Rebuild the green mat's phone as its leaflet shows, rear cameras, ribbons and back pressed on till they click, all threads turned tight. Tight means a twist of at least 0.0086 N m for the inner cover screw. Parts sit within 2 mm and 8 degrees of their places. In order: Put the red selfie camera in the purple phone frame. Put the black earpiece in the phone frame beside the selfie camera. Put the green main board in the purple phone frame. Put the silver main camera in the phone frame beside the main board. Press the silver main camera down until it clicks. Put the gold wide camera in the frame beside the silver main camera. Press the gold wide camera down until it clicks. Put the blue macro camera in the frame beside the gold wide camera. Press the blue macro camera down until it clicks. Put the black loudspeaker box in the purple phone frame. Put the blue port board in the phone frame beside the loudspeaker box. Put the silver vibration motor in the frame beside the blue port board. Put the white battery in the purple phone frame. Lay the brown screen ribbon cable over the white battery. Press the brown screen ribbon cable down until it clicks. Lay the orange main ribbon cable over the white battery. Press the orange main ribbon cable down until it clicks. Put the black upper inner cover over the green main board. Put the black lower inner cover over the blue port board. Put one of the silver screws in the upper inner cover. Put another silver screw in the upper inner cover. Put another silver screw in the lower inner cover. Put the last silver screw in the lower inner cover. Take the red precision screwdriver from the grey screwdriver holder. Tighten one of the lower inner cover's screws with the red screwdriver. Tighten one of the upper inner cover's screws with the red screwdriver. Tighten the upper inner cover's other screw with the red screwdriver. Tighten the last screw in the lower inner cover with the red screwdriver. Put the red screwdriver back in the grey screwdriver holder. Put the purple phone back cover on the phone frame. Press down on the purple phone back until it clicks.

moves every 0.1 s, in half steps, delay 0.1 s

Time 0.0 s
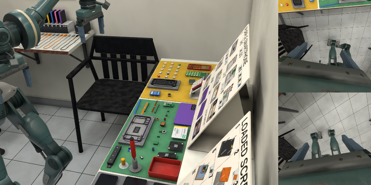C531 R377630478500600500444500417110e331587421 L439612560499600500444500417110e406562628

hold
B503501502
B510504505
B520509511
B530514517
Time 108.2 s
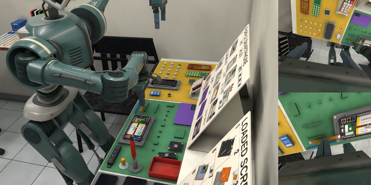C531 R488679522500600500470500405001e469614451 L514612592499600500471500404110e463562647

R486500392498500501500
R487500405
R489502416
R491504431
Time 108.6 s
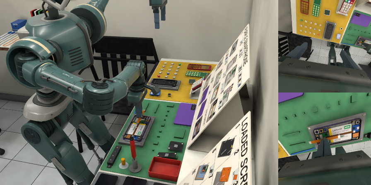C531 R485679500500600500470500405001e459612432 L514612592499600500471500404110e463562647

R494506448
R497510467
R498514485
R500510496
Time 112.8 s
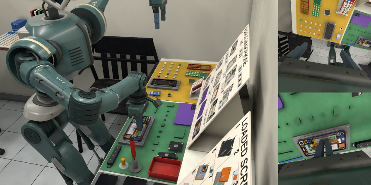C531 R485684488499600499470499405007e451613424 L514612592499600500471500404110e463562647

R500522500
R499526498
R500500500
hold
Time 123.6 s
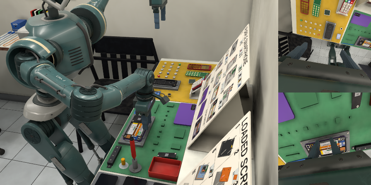C531 R494680484500600500469500405034e453611425 L514612592499600500471500404110e463562647

R546502402
R544500406498502501500
R541500413
R535502426
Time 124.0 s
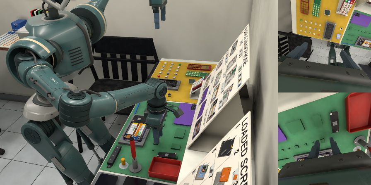C531 R503680464500600500468500405034e446610419 L514612592499600500471500404110e463562647

R529508443
R519514458
R510518478
R506518490
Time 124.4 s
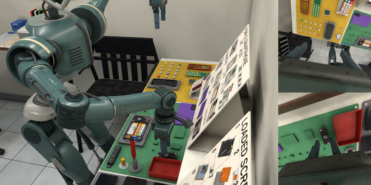C531 R508682452500600500468500405034e444611418 L514612592499600500471500404110e463562647

hold
R500504500
hold
hold
hold
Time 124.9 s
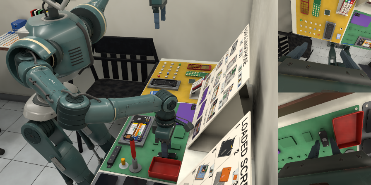C531 R509684452500600500468500405034e445612418 L514612592499600500471500404110e463562647

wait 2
R500502500500500496500
R500502500498500489500
R500504500496500481500
R500506500494500478500
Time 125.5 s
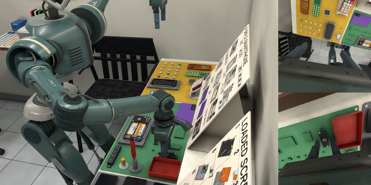C531 R509684452505600499468500405034e443612417 L514612592499600500471500404110e463562647

R498510501493500481500
R500510500496498486500
R502510499498498492500
R502510499
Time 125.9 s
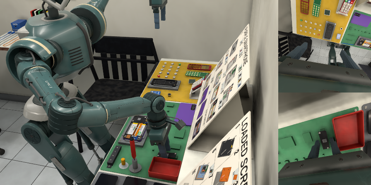C531 R509686452518598495469501405034e439612415 L514612592499600500471500404110e463562647

hold
hold
R500500500
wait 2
R500500500502500499497
R500500500502500499496
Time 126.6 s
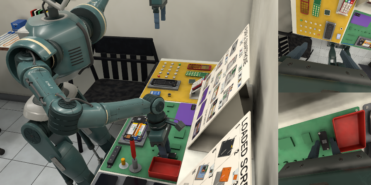C531 R509687452518598494469500405034e439613415 L514612592499600500471500404110e463562647

hold
R500500500500500500497
hold
R500500500498500501497
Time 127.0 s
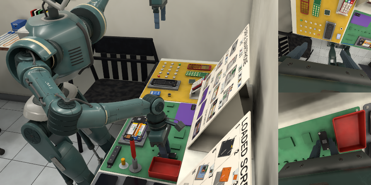C531 R509687452519598495469501405027e439613415 L514612592499600500471500404110e463562647

hold
R500500500500500500497
hold
hold
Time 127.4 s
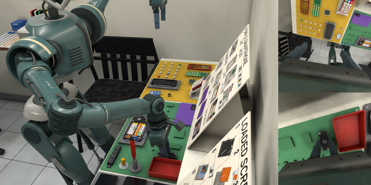C531 R509687452518598494469500405025e439613415 L514612592499600500471500404110e463562647

R500488500
R498476501
R487462510501500502500e497474495
R471456522501500506500e493472492
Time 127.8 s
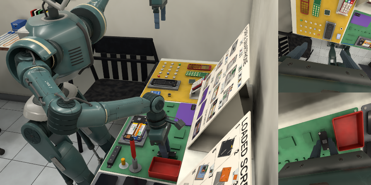C531 R509685452519598495469501405025e439612414 L514612592499600500471500404110e463562647

R445468540502500511500
R424488557504498514500
R419500563504498514500
R420502562504498514500
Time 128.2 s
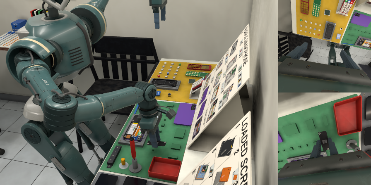C531 R498679460512599497469501405025e437608413 L514612592499600500471500404110e463562647

R428500555504500514500
R439500546504500511500
R452506536503500510500
R464514526
